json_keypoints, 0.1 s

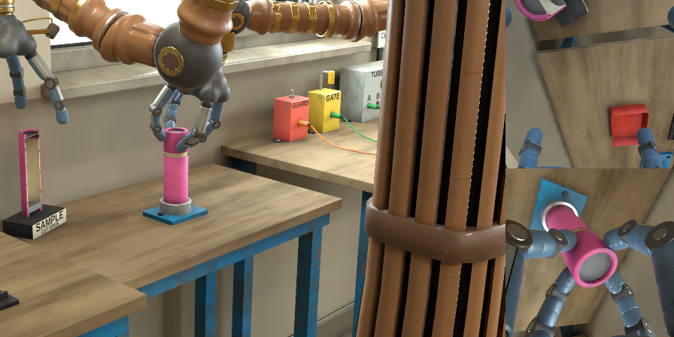R 570 5 174, 35 17 -92, 90 -34 28, 48, tips 0 -33 178, 34 0 177, 0 34 178, -34 0 178. L 644 367 261, 0 0 -100, -76 -65 0, 195, tips 0 110 179, 110 0 179, 0 -110 179, -110 0 179. Camera -713 1160 602, 65 -71 -28, -73 -68 3
{"right": {"points": [528.4, -14.9, 284.9, 539.7, 17.1, 164.8, 600.7, -6.2, 183.6], "thumb": [0.0, -33.4, 178.0], "index": [33.7, 0.1, 177.5], "middle": [-0.3, 34.2, 177.7], "ring": [-34.0, 0.2, 178.2]}, "left": {"points": [644.0, 366.9, 380.8, 562.5, 296.4, 260.8, 725.5, 437.3, 260.7], "thumb": [0.0, 109.8, 178.8], "index": [109.9, 0.0, 178.8], "middle": [0.0, -109.9, 178.8], "ring": [-109.9, 0.0, 178.8]}}

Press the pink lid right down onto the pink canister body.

{"right": {"points": [528.1, -15.3, 275.1, 546.0, 14.3, 157.1, 594.0, -4.1, 172.0], "thumb": [0.0, -12.7, 167.1], "index": [5.7, 1.0, 163.5], "middle": [0.6, 5.2, 162.7], "ring": [-3.1, -1.6, 161.2]}, "left": {"points": [644.0, 366.8, 380.7, 562.5, 296.4, 260.7, 725.5, 437.3, 260.7]}}
